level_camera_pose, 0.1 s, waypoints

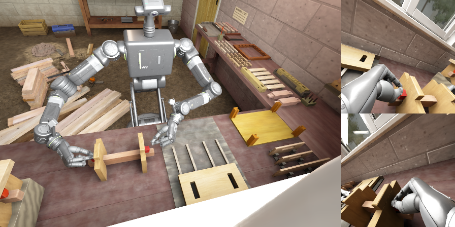R -292 678 339, 87 45 19, 22 -2 -97, 0, tips 20 40 125, 18 50 125, 6 44 71, -10 41 63, -21 40 57. L -25 653 412, -82 44 -36, -39 3 92, 0, tips 15 -40 123, 17 -51 126, 6 -44 68, -10 -41 61, -21 -40 55. Base. Camera 792, 6 73 68, 100 -8 0
R427670335587545519522498403000t500500500i500500500m500500500r500500500l500500500 L494663353418544464461503592000t500500500i500500500m500500500r500500500l500500500 B500500500

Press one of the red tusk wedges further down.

R427671336586547520523500403000t495505499i499497499m500500502r500500501l500499502 Lt500496499i500504499 B500501500
